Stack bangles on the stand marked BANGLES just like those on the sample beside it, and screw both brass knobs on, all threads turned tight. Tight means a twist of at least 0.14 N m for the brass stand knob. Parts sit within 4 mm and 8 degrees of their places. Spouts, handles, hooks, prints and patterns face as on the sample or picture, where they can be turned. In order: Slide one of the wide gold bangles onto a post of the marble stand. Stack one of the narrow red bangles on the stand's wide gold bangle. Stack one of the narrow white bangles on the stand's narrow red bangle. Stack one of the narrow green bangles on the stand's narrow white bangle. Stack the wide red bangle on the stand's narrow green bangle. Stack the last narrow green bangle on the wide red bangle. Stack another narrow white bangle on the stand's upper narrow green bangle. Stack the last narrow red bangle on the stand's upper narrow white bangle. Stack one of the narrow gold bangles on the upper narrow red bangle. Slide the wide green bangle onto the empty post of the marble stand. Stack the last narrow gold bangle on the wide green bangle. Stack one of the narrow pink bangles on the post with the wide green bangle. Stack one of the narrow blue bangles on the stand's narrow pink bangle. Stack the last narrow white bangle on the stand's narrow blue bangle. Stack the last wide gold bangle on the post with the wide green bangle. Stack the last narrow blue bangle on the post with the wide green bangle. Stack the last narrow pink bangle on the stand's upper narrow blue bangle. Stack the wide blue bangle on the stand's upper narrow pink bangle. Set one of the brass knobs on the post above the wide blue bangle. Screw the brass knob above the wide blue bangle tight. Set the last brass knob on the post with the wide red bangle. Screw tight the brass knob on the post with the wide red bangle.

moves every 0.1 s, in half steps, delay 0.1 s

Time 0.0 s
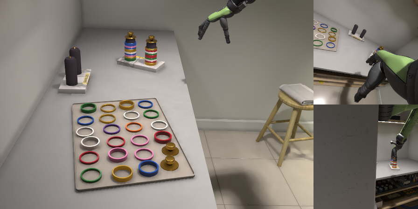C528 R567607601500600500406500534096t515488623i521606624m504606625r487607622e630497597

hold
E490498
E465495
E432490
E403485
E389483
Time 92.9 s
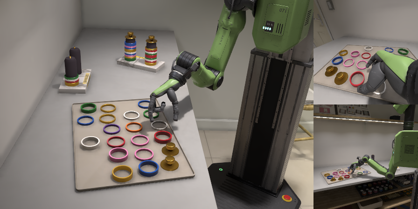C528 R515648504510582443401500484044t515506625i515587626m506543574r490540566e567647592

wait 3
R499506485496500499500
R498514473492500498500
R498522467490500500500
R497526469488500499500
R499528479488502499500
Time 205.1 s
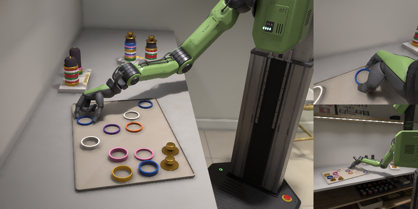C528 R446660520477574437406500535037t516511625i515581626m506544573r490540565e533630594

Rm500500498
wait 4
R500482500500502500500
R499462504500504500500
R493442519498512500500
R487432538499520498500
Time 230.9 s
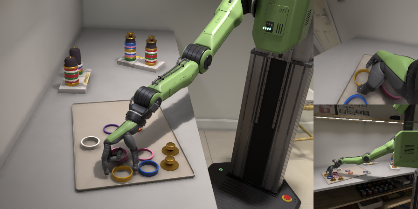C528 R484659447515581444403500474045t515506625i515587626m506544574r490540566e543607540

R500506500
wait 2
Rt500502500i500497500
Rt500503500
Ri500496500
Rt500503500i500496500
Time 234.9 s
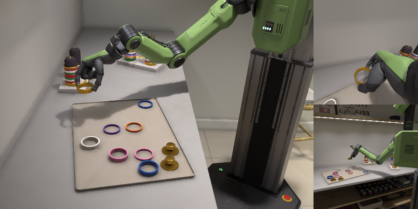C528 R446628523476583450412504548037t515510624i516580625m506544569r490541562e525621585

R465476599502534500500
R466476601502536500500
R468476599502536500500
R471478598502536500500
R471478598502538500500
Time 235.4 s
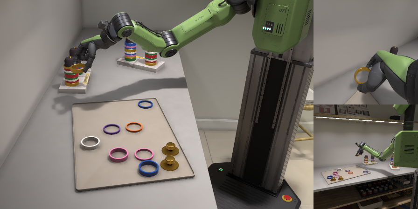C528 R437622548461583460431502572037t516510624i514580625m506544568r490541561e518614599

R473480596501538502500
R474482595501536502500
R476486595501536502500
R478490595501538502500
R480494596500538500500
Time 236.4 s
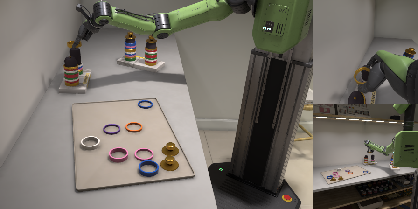C528 R422618604443582498498501600036t515511624i515580625m506544568r490541561e511600616

R495508548501516502500
R498504524
R501502506500502500500
hold
hold
hold
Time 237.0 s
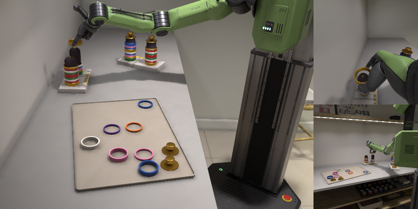C528 R421620613442582505509500600036t515511624i515580625m506544568r490541561e511598618

R493508511500502500500
R489518522
R492524517
R496528507
R500526502
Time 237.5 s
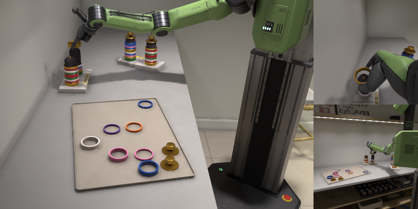C528 R419624616442582505510500600036t515511624i515580625m506544568r490541561e511598618

R500524500500500502500
R502520499501500504500
R502518499502500509500
R502522499501498515500
R502532500501496515500
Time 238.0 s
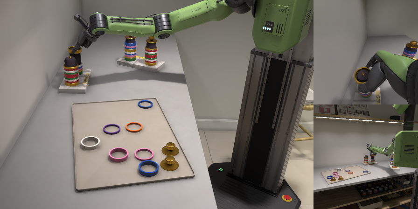C528 R419630616438579506509500600036t515511624i515580625m506544568r490541561e513601619

R502544500500494510500
R502552500499492504500
R500548500500492500500
R500536500500494500500
R500518500500496500500
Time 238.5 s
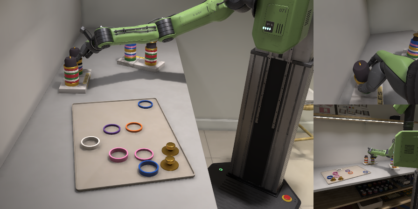C528 R419642617433575502503500600036t515511624i515580625m506544568r490541561e517606623

R500504500
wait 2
Rt500502500i500498500
Rt501500500i500499500
Rt500498500i500502500
Rt500497500i500503500
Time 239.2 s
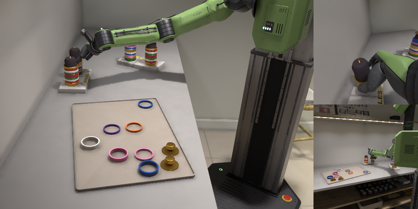C528 R419644617433575501502500600038t515510624i515581625m506544568r490541561e517607623

Rt500496500i500504500
Rt500496500i500506500m500500502r500500501
Rt500498500m500500504r500499503
Rm500500505r500499504
hold
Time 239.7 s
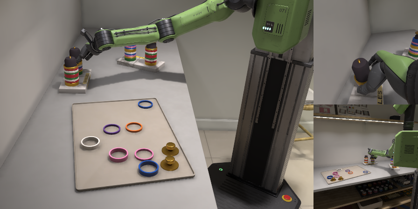C528 R419643617433575501502500600045t515505624i515588625m506543571r490540563e517607623

Rm500500502r500500502
hold
Rm500500501r500500501
hold
R506496499500504500500t500501500i501499500
R517486498500510500500
R526476496500516500500i500499500
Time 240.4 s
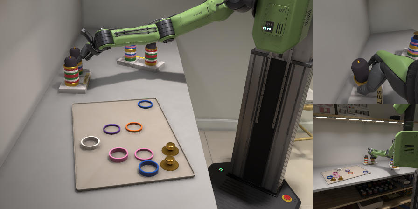C528 R420643617434575503504500600045t515506624i515588625m506543574r490540566e517607623

R533468498500520500500
R538468495504518499500
R541470493508508500500
R542478485513496497500
R545488476517482496500
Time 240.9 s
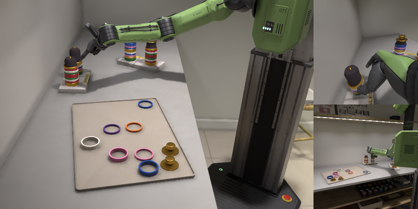C528 R430635615434574514516496599044t515506624i515587625m506543574r490540566e517606625

R549496466518472494500
R551504458516468493500
R552508455514468493500
R552510455512466494500
R550512454510466494500
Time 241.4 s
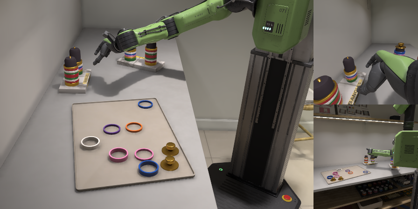C528 R444635605435576507489481597044t515506624i515587625m506543574r490540566e522606634

R550512452508466494500
R553512451506466493500
R553514451504464493500
R553514451502464492500
R552514453501466494500
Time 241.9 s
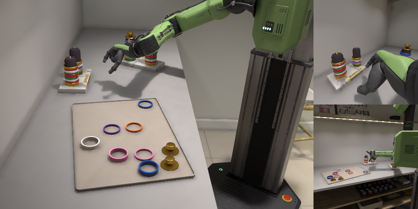C528 R459638591440580491456476587044t515506624i515587625m506543574r490540566e526606641

R554514453499464494500
R555514451499464494500
R557512452498466491500
R557512452496466491500
R558514452494464492500
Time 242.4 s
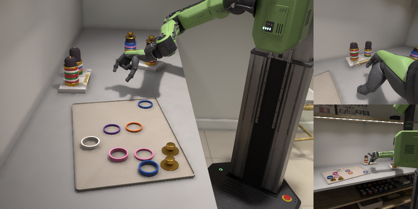C528 R474642578451583472429481568044t515506624i515587625m506543574r490540566e529605646

R558514454494464492500
R558516454492466490500
R558518454490466489500
R557522458490468489500
R552526461490470489500
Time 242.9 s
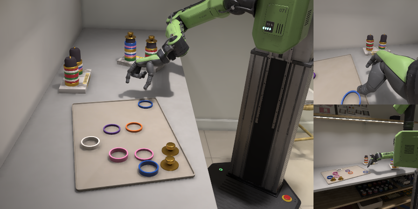C528 R490646565470583453409491542044t515506624i515587625m506543574r490540566e532605650

R542528471490476489500
R527528482492482492500
R514522491495490495500
R505510497499496498500
R502502500
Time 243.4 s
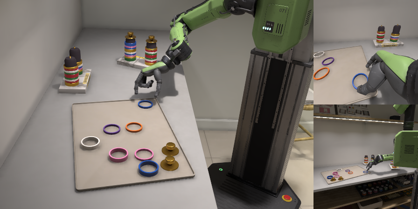C528 R499652559485581444403500526044t515506624i515587625m506543574r490540566e537608653

hold
hold
hold
R497502493
R497506487
R497514485500498500500
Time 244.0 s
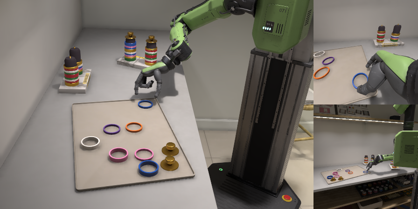C528 R499652558485581444403500526044t515506624i515587625m506543574r490540566e538609653

R497518487500494500500
R498516491500492500500
R499514498500492500500
R498514500500492500500
R498514500500492500500
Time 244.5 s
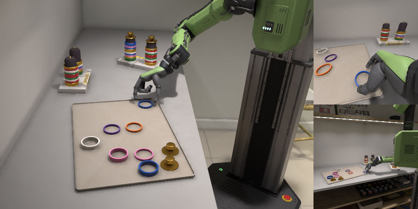C528 R498657556488581443402500521044t515506624i515587625m506543574r490540566e542614651

R500514500500494500500
R500512500500496500500
hold
R500502500500498500500
hold
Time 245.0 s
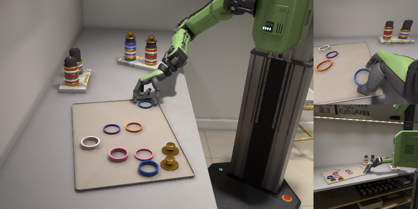C528 R498660556491581443401500516044t515506624i515587625m506543574r490540566e542614652

hold
Rt499505500i500496500
Ri500495500
R500500500t499505500
Rt500505500i500495500
Ri500495500
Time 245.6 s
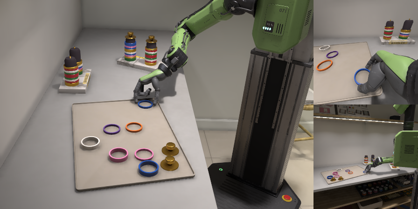C528 R498660556491581442401500515038t515510624i515583625m506543574r490540566e542614652

Rt500499500i500499500
Rt499501500i500498500m500500499r500500499
Rm500500498r500500498
Rt499503500i500498500m500500497
Rr500500498
Rt500503500
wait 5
R500488500500506500500
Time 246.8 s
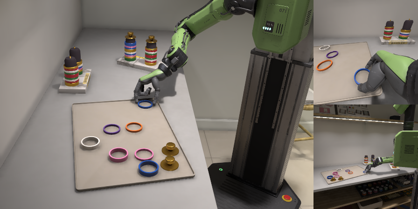C528 R498660556491581443401500515036t516511624i515581626m506543571r490540563e542614652

R500474500500514500500
R494462501501520502500
R485456503501524502500
R469456509501530504500
R453460518503536505500
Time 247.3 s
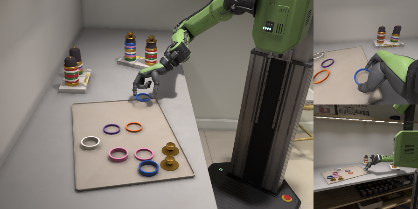C528 R495651556481582445405498531036t515511624i515581626m506543571r490540563e541615649

R444466522503536505500
R439470525503536505500
R436470528503538505500
R436470528501538502500
R437472531501538502500
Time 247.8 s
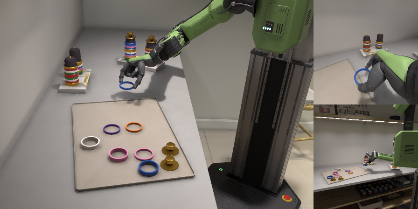C528 R479643563460582458422494562036t515511624i515581626m506543571r490540563e535618640

R436470534501538502500
R436470536501538502500
R438468539501536502500
R439466543502536500500
R438464547502538500500
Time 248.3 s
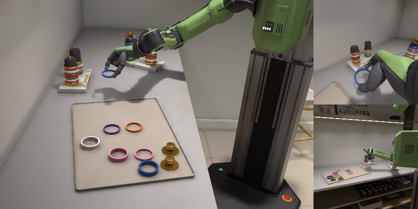C528 R461635573447581476448492585036t515511624i515581626m506543571r490540563e527617630

R437464549500538500500
R436462555500538500500
R434460563500536502500
R431460568498536501500
R430464572496534501500
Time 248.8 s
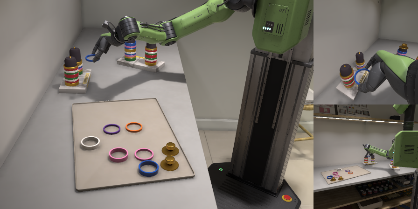C528 R442625589442582495481493598036t515511624i515581626m506543571r490540563e519610622

R429470576496528501500
R433480577496524501500
R439490574493520503500
R454498557493514503500
R469500538496508501500
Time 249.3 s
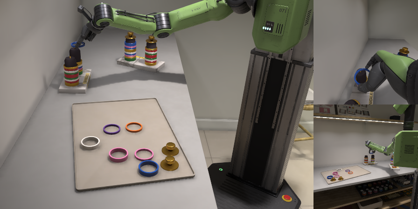C528 R424619609442582505506499600036t515511624i515581626m506543571r490540563e512600618

R485500519
R497500505
hold
hold
hold
hold
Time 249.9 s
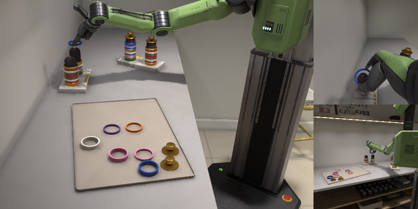C528 R421619613442582505508500600036t515511624i515581626m506543571r490540563e511598618

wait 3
R496508509500502500500
R489516520500504500500
R492524519
R496528509
R500526502
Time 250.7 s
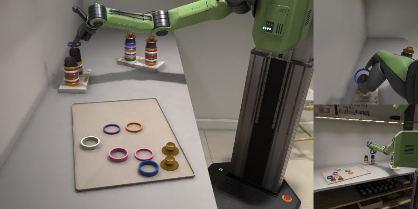C528 R420622616442582506510500600036t515511624i515581626m506543571r490540563e511598618

R500524500500500502500
R500524500501500504500
R502528500501500506500
R502536499500498508500
R502544499502496509500
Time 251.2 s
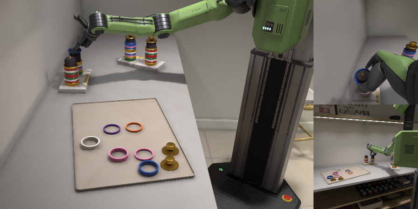C528 R420630616440580506510500600036t515511624i515581626m506543571r490540563e513601619

R502544500501494506500
R500536500
R500518500500498500500
hold
hold
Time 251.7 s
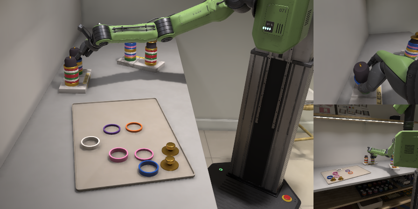C528 R420640617437577504506500600036t515511624i515581626m506543571r490540563e515605621

hold
R500500500
hold
hold
R500500500
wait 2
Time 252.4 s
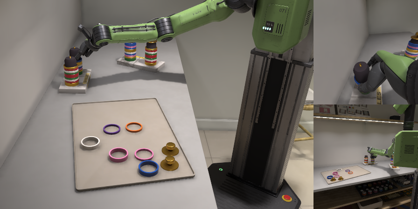C528 R420640617437577504506500600036t515511624i515581626m506543571r490540563e515605621

hold
Rt500501500i500499500
Rt500499500i500501500
Rt500498500i500502500
Rt500496500i500504500
Rt500495500i500506500m500500501r500500501
Rm500500502r500500502
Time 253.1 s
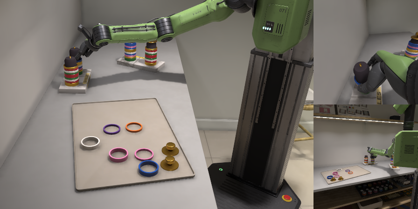C528 R420640617437577504506500600039t515509624i515583626m506543571r490540563e515605621

Rm500500502r500500502
Rm500500502r500500502
hold
hold
R511490498500506500500t499503500i500498500
R524478495500514500500m500500498r500500498
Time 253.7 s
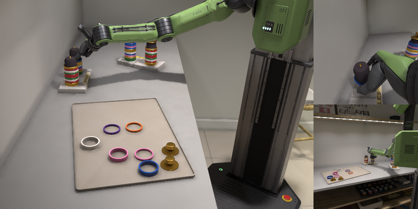C528 R420640617437577504507500600045t515505624i515588626m506543574r490540566e515605621

R536468496500520500500t500503500m500500499r500500499
R541464493500520500500t500499500i500501500m500500501r500500501
R540468487506510493500
R538474476509496488500r500500501
R534484459510482484500
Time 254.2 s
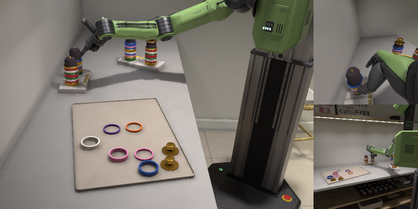C528 R430631614440579514519497598044t515507624i515587626m506543574r490540566e515604621

R532492444508472481500
R532500432507468481500
R532504425502468484500
R531506421499466485500
R531508419499466485500
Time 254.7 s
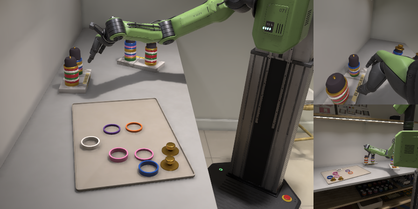C528 R439631597451587503491491599044t515506624i515587626m506543574r490540566e517608620

R534508416497466487500
R535508414494464488500
R535510412494464488500
R536510410492466490500
R538510408492466490500
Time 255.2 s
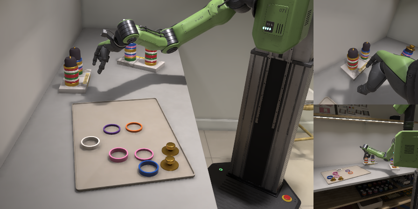C528 R449633573463592486458497591044t515506624i515587626m506543574r490540566e520615613

R540510407492464490500
R543510405492464492500
R545508406489464493500
R545508406489466493500
R545510406489466493500
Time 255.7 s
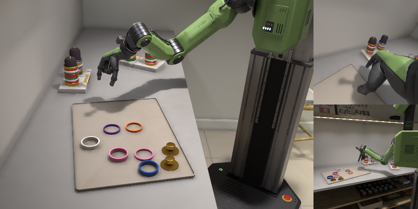C528 R461636547478592468430508571044t515506624i515587626m506543574r490540566e525623601

R545510404489464495500
R548510402488464497500
R549510403488464497500
R551510405488464499500
R551510405487466501500
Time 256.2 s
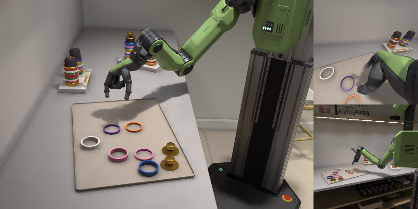C528 R475638521494589455411516543044t515506624i515587626m506543574r490540566e534630587

R551512405487466501500
R553512406485466505500
R552514408484468507500
R553518416483470510500
R549520423481470512500
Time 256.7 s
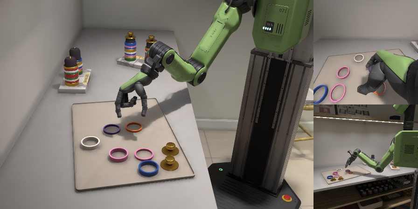C528 R488641497506583445402517514044t515506624i515587626m506543574r490540566e545634574

R544526436482474516500
R536528451482478516500
R523526471486484515500
R511522486491490512500
R505512495
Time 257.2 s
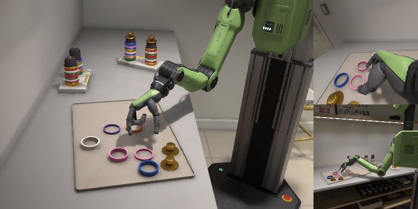C528 R498648481509575434401501489044t515506624i515587626m506543574r490540566e557640573

R502504499
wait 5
R502498500
hold
hold
hold
